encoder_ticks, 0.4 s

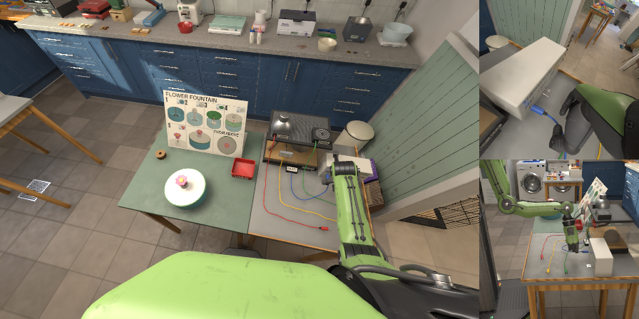R joints 11 21 79 -83 95, 486 -370 58, 18 27 -95, -6 -96 -29, 11, tips 18 29 107, 17 65 108, 7 44 74, -10 40 66. Torso joints 877. Base. Camera 119 6 798, 54 5 -84, 10 -100 0
2176,2287,2944,1103,3128,11,18,29,107,17,65,108,7,44,74,-10,40,66,877,0,0,2048

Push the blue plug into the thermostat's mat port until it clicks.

2255,2268,2790,1161,3123,11,17,28,106,17,65,108,7,44,74,-10,41,66,877,0,0,2048
